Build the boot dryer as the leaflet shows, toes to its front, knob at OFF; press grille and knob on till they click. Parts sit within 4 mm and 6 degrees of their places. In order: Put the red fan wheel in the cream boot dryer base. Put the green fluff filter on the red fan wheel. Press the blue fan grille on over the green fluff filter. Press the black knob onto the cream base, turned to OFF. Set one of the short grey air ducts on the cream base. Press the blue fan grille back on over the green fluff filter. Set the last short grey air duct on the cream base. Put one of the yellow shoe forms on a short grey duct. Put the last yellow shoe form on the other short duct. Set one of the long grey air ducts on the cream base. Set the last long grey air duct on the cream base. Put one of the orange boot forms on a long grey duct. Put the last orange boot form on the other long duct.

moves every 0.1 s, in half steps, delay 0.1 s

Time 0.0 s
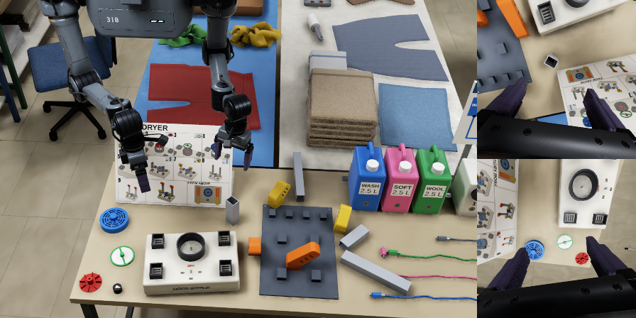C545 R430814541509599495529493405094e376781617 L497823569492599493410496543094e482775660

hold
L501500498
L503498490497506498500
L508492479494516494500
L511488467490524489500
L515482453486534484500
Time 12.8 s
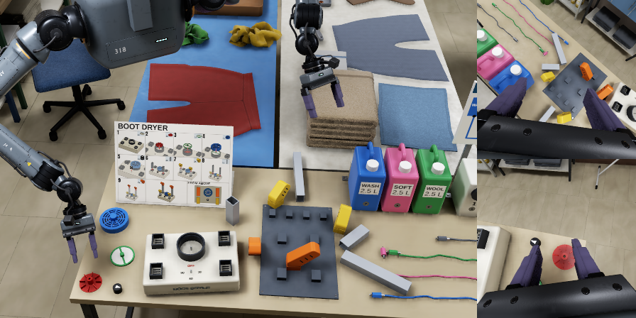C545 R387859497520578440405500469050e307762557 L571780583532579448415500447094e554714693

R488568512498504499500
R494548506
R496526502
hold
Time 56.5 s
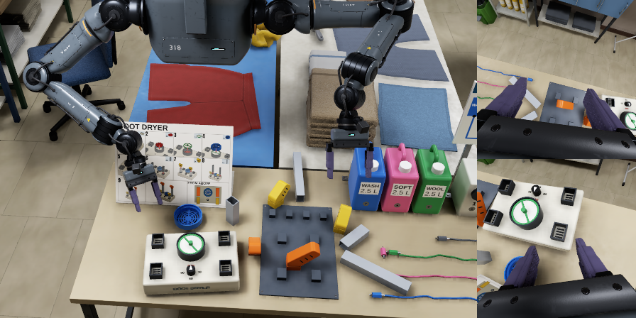C545 R432845540528579445411500455062e343772614 L579780512502579438400500496094e617714616

R582510534498490499500
R589510538498488499500
R594512538498486499500
R595512539500486500500
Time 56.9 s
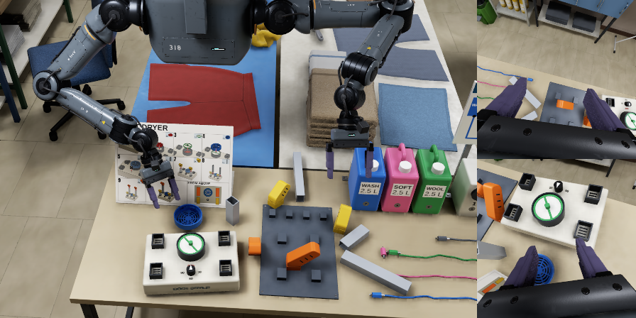C545 R448847546533578447415500448062e351780613 L579780512502579438400500496094e617714616

R595510539498486499500
R594510538498488499500
R593512540498488499500
R594512538498486499500
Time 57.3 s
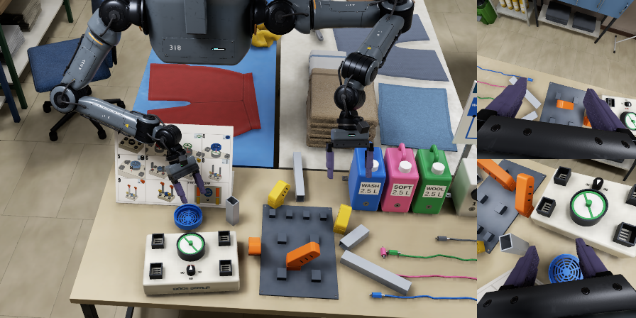C545 R469850555539577450421500439062e363790611 L579780512502579438400500496094e617714616

R592514537498486499500
R584514535498488499500
R563516527498492499500
R539518517500494500500
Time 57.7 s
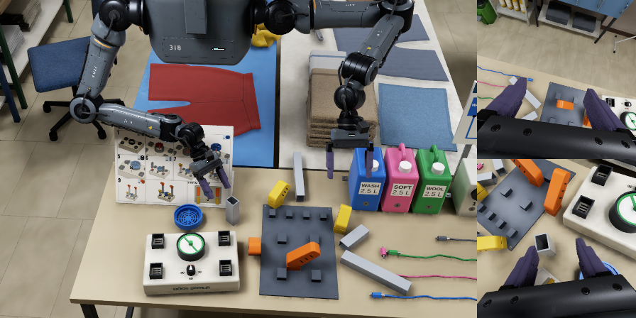C545 R489853564544576453427500432062e378797607 L579780512503579438400500496094e617714616

R518512509500496500500
hold
R500500500
hold
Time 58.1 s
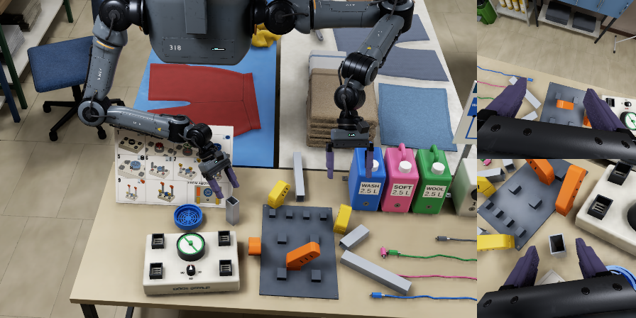C545 R494855566545576454429500430062e382799607 L579780512502579438400500496094e617714616

R501504498
R511526490
R519548481e527510505
R523558477501500498500
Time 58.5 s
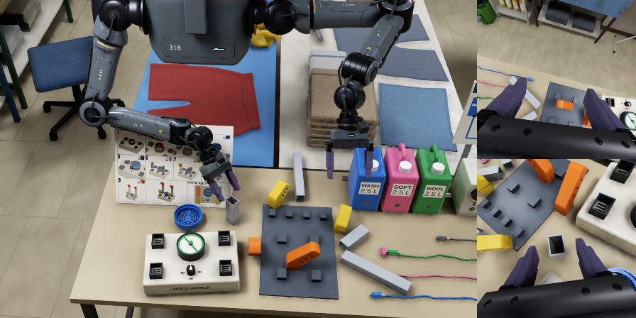C545 R496859565545576454429500430062e384799607 L579780512502579438400500496094e617714616

R521560480501498498500
R513550487
R503534495
R500518500
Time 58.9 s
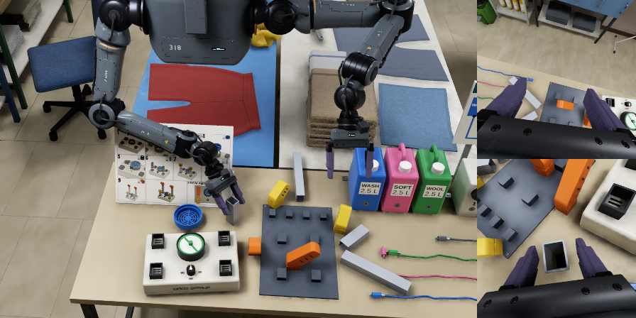C545 R500871561546576455430500429062e391801607 L579780512502579438400500496094e617714616

hold
hold
R499500502500500500460
R499500502500500500460
R500500500500500500460
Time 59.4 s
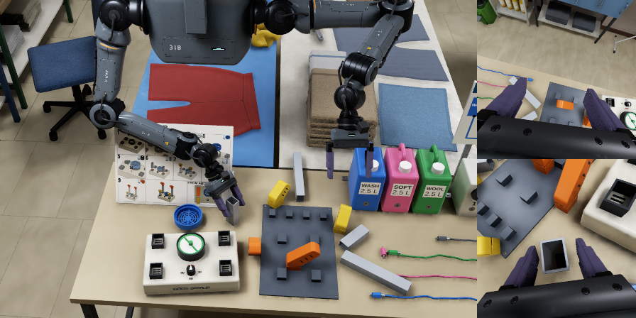C545 R500872561546576455430500429062e392801607 L579780512502579438400500496094e617714616

hold
R500500500500500500460
R500500500500500500465
hold
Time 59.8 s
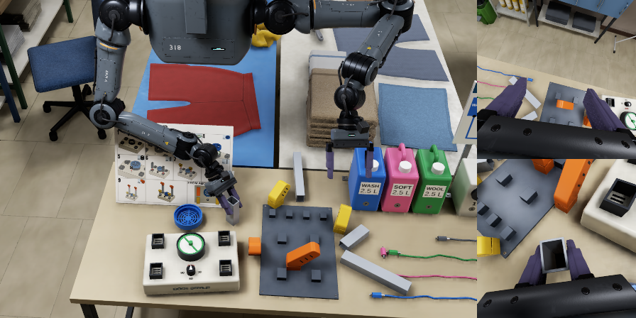C545 R500872561546576455430500429034e392801607 L579780512502579438400500496094e617714616

hold
R495468501500502500500
R486436503500504500500
R465420507500510500500
R444418508500518500500e449488511
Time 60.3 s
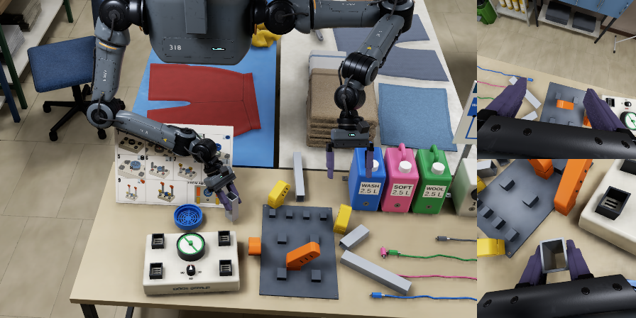C545 R498865562546576454429501430033e388800607 L579780512502579438400500496094e617714616

R427422505500522500500e446484512
R419432495500524500500e445478506
R414448471500524500500e444474503
R412464449499522502500e445474506
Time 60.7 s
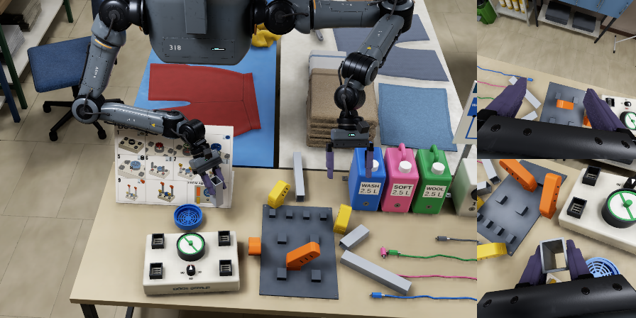C545 R481847562537576447418501443033e373795609 L579780512502579438400500496094e617714616

R411478434499522502500
R415488427500524500500
R420494423500524500500
R422498420500522500500
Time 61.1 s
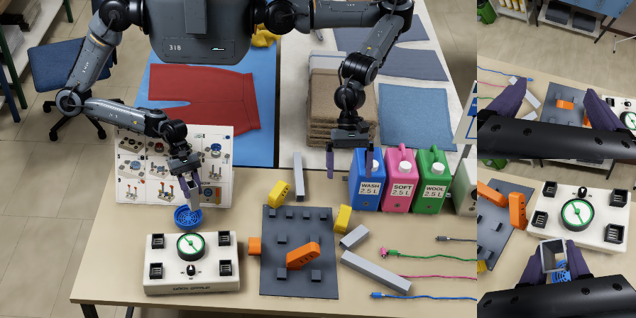C545 R464842549528576442410501457033e365791610 L579780512502579438400500496094e617714616

R426500418500522500500
R430500415500522500500
R440500410500522500500
R453500404500522500500e528514482
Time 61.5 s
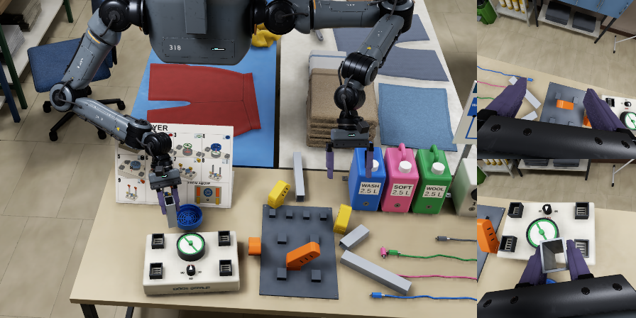C545 R448842530518576438404501473033e361789611 L579780512502579438400500496094e617714616

R480500401500522500500e550522465
R505504407500520500500e561520450
R514512431500514500500
R512520461499510502500
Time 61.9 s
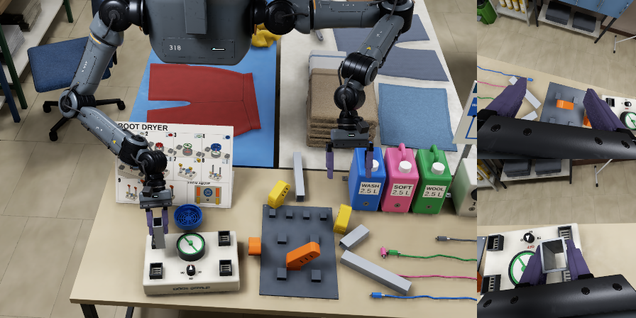C545 R444843507507576436400501490033e374793602 L579780512503579438400500496094e617714616

R507518485
hold
hold
hold
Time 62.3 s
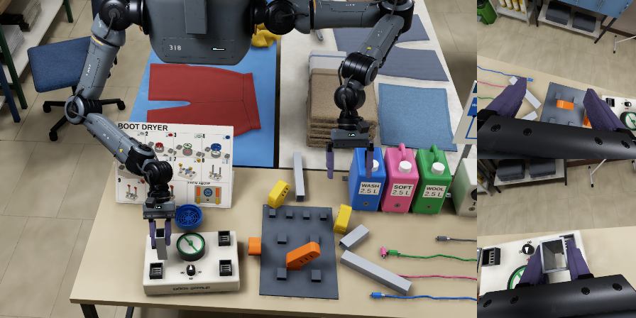C545 R445846503504576436400500493033e376793599 L579780512502579438400500496094e617714616

R487504478501500498500
R478508456
R475508452
R481508462498500499500
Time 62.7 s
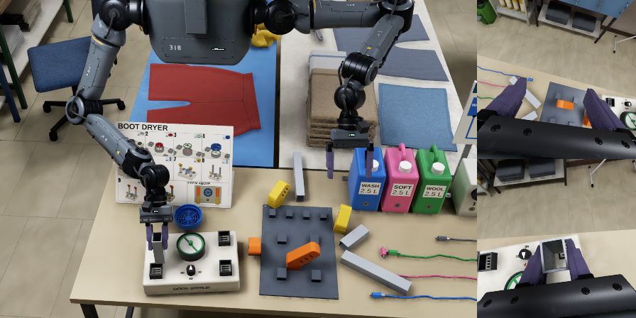C545 R442847497505577436400501493033e377793597 L579780512502579438400500496094e617714616

R489512479
R497514493
R500516500
R500516500
